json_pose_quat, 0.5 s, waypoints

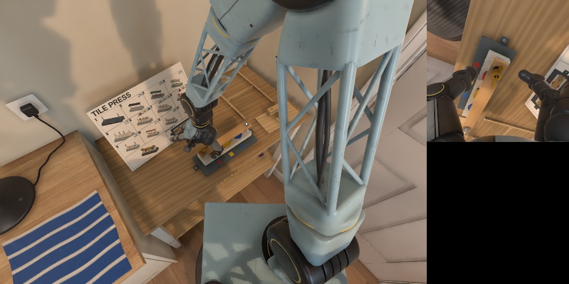R 417 255 922, -1 0 -100, 50 87 0, 76, tips 0 -50 176, 30 125 157, 0 49 178, -30 124 157. Base. Head 1 59. Camera 8 205 1646, 52 1 -85, 2 -100 0
{"arm": {"position": [0.417, 0.255, 0.922], "rotation": [0.002, -0.258, -0.966, 0.002], "gripper": 0.076, "thumb": [0.000, -0.050, 0.176], "index": [0.030, 0.125, 0.157], "middle": [0.000, 0.049, 0.178], "ring": [-0.030, 0.124, 0.157]}, "base": [0.000, 0.000, 0.000], "head": [0.023, 1.023]}

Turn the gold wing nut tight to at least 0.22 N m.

{"arm": {"position": [0.422, 0.266, 0.932]}, "head": [0.022, 1.025]}
